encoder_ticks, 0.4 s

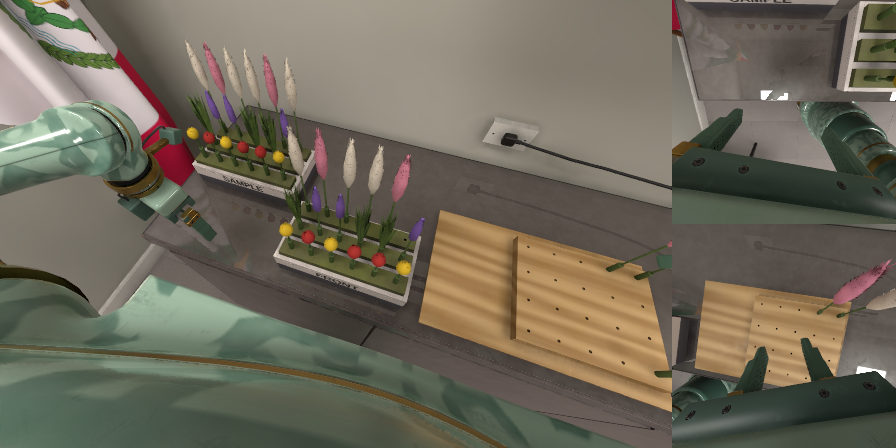R joints 61 87 -65 108 106 -72 20, 439 -452 245, 32 12 -94, 35 -94 0, 47. L joints -36 76 25 139 100 -101 59, 276 373 203, 7 -2 -100, -24 -97 0, 110. Torso joints 382. Base. Camera 114 21 637, 48 16 -86, 31 -95 0
2739,3036,1310,3274,3250,1224,2279,47,1641,2913,2336,3631,3190,894,2723,110,382,0,0,2048

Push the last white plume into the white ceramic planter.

2729,3005,1328,3050,3294,1226,2191,47,1642,2915,2335,3630,3190,895,2723,110,382,0,0,2048
